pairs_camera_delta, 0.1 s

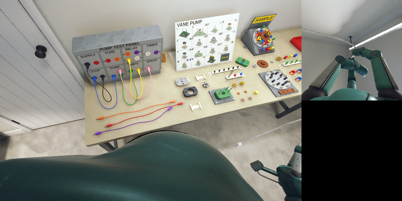R 389 84 339, 27 -96 -2, -15 -2 -99, 20, tips 0 29 106, 9 5 147, -13 8 151. Base. Head 18 61. Camera 1634, 0 -49 -87

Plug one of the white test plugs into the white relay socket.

position x=-1 y=+1 z=-1 rotation rx=+0.0 ry=+0.1 rz=+0.0 grip=-15 thumb thumb_x=+0 thumb_y=+0 thumb_z=+0 index index_x=-17 index_y=-10 index_z=-12 middle middle_x=+19 middle_y=-10 middle_z=-12 | base forward=+23 left=+1 turn_left=+5.9 | head pan=-0.1 tilt=+0.0
